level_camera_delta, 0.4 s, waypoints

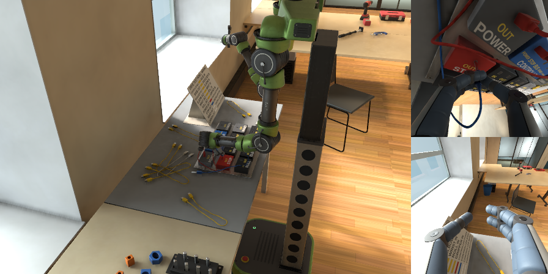R 143 804 2348, 15 35 93, 99 -9 -12, 24, tips 0 -21 145, 12 20 147, -12 20 147. L 60 1226 1724, 44 85 30, -29 -18 94, 0, tips 0 10 144, 12 3 140, -12 -14 146. Base. Camera 1313, -1 55 84, 100 2 0

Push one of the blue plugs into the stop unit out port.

R500500500500500500501t500500500i500500499m500500500 L499503500t500482492i500505497m500529484 B500500500
